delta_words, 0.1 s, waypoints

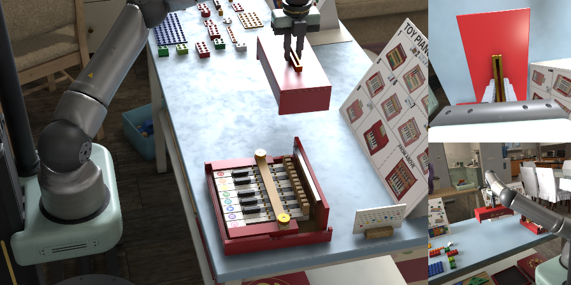R 190 871 1431, 0 100 1, 99 0 16, 17. Base. Camera 1059, -1 63 78, 100 1 0

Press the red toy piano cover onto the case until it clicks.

R right 5 up 3 near 51 cw 1 close 17 B500499500
